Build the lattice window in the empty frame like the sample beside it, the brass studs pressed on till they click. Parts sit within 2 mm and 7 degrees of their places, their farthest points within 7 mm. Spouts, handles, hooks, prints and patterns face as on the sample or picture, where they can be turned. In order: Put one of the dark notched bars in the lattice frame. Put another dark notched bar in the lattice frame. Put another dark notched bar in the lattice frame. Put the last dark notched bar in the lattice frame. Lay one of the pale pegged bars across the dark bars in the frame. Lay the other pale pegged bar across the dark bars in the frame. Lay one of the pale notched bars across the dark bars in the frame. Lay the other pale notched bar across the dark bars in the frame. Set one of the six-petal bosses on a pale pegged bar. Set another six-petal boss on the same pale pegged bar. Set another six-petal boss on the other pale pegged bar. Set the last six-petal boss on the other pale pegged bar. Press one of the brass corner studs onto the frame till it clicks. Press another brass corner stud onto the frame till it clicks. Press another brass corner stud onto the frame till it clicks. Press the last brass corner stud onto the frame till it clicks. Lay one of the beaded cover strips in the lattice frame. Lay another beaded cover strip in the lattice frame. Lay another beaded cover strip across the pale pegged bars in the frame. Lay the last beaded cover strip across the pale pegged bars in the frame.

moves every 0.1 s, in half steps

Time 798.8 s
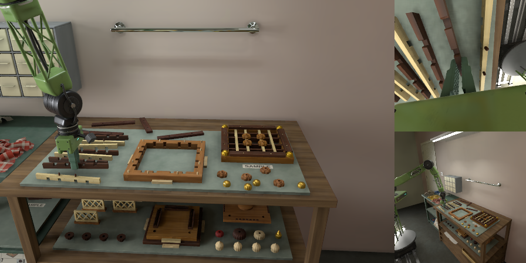C525 R395656493501600500497500400008e370484463

R553452501
R580468500
R595484500499502502500
R602494499499502502500
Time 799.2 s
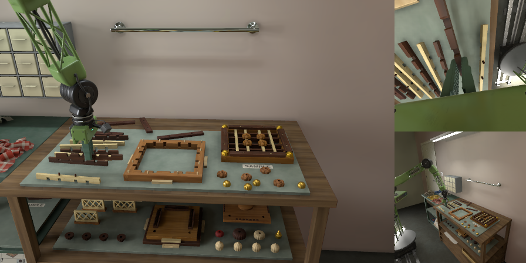C525 R410649493499600500496500400008e377481456

R604498500501502503500
R603502502
R604502500500502500500
R604500500500502500500
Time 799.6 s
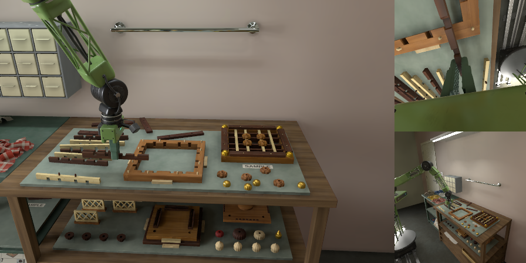C525 R433648493497600500495500400008e388488450

R604500500501502503500
R603500502
R603502502500502500500
R601502501500502500500
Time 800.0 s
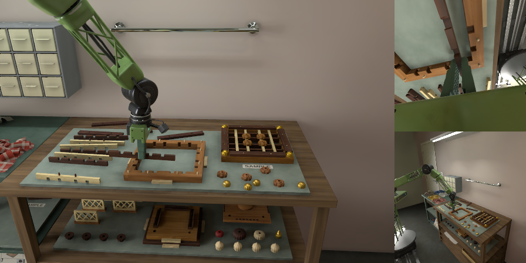C525 R455648493495600500494500400008e398499445

R586504501
R569508499502502501500
R542518500
R520524500500500500500
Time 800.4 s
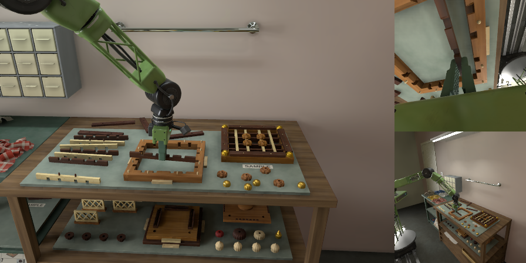C525 R470650493494600501493500400008e405509442

R506518501
R502506501
hold
hold
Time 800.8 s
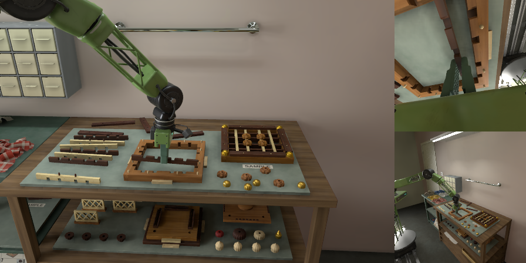C525 R471653493495600501493500400008e406511442

R500510500
R499518497
R503518499
R504510500
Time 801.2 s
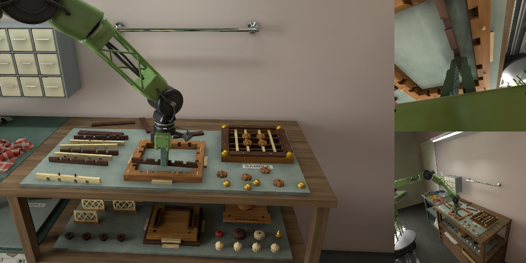C525 R471656493495600501493500400008e406513442

R504510500500500496500
R503516499500500491500
R500522500500500491500
R498526499499500493500
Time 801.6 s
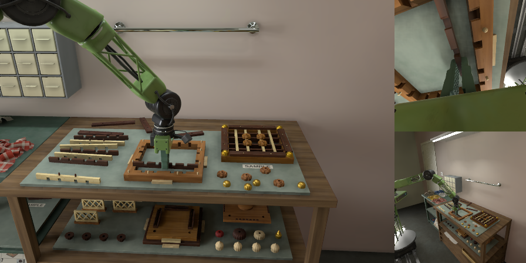C525 R471659493499600501493500400008e406514443

R498520499
hold
hold
R499502502500502500511
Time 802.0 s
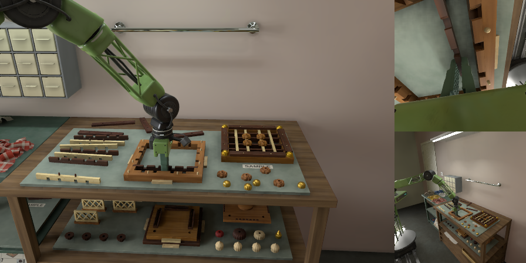C525 R471661492501600500493500400008e406515444

hold
R500500500500500500500
hold
hold
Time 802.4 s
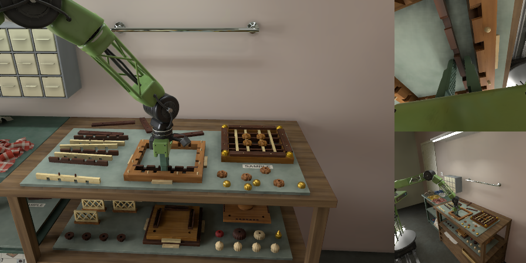C525 R471661492501600500493500400020e406515444

hold
R500484500
R497468501
R482454505
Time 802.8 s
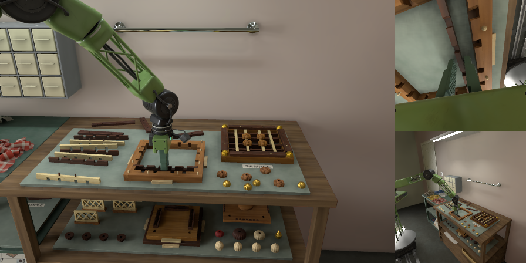C525 R471657493501600500493500400020e405513443

R461456508
R432464512500502500500
R411478516500504500500
R400490519
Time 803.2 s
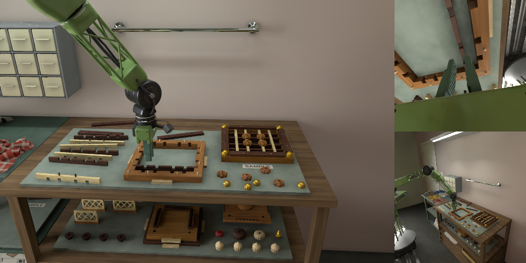C525 R455650496501600500491500400020e398501446

R398498520499502502500
R398498518499504502500
R397500518
R398500520500502500500
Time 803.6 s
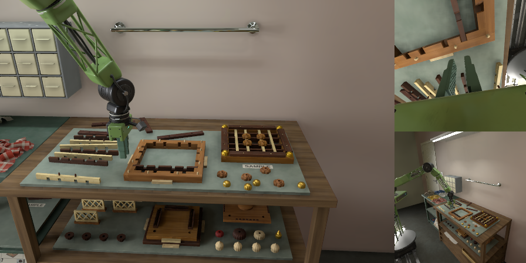C525 R433650500501600500489500401020e387492453

R398500520500502500500
R398500520499504502500
R398498518
R398500518500502500500
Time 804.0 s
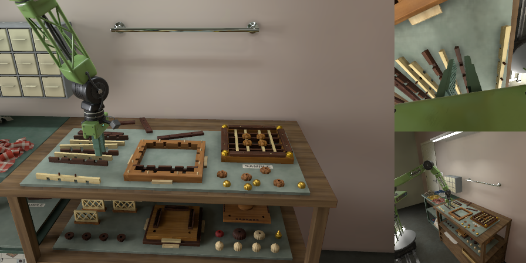C525 R411650504501600500487500401020e375486460

R400502519500502500500
R408500516
R425500513501502503500
R449506509
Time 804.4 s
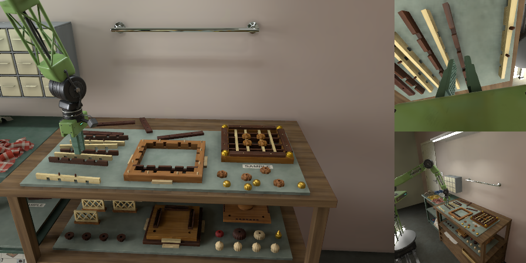C525 R393650507501600501485501401020e364482467

R471514504499502502500
R489512504
hold
hold
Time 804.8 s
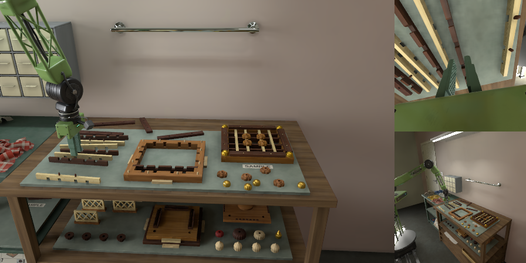C525 R391652508500600500485500401020e363484469

hold
R500514500
R500530500
R501538503
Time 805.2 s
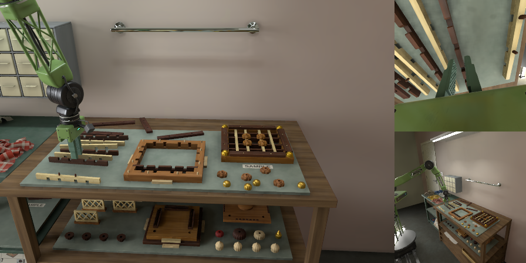C525 R391656508500600500485500401020e363486470

R501534503
R500530500
R500526500
R500514500
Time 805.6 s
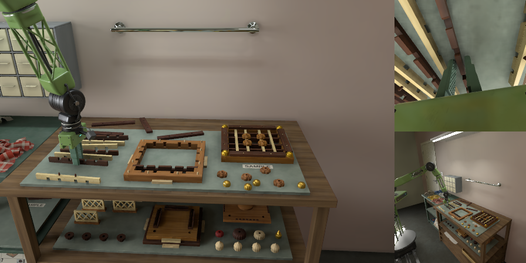C525 R391662508500600500485500401020e365492472

hold
hold
R500500500500500500480
hold
hold
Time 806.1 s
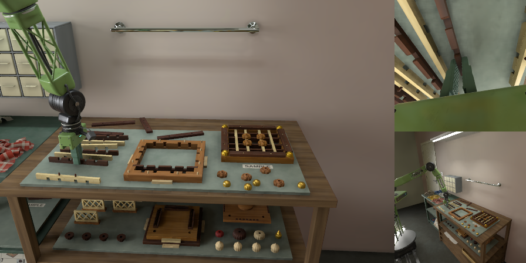C525 R391662508500600500485500401009e365492472

hold
hold
hold
hold
